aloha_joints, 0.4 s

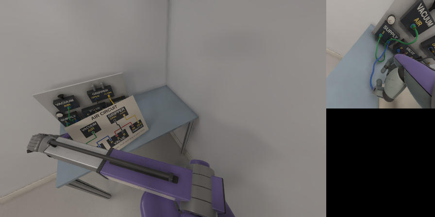R joints -54 89 242 -30 -77 61, 571 573 74, -9 -7 -99, 99 -10 -8, 6, tips 18 30 104, 18 66 106, 6 36 87, -8 31 78, -18 32 70. Torso joints 634. Base. Camera 31 144 775, 65 -26 -72, -37 -93 0
[-0.937, 1.559, 0.242, -0.529, -1.342, 1.071, 0.06, 0.018, 0.030, 0.104, 0.018, 0.066, 0.106, 0.006, 0.036, 0.087, -0.008, 0.031, 0.078, -0.018, 0.032, 0.070, 0.634, 0.000, 0.000, 0.000]

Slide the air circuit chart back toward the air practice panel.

[-0.929, 1.584, 0.248, -0.508, -1.339, 1.160, 0.06, 0.018, 0.030, 0.105, 0.018, 0.066, 0.105, 0.006, 0.036, 0.087, -0.009, 0.031, 0.077, -0.017, 0.032, 0.070, 0.634, 0.000, 0.000, 0.000]
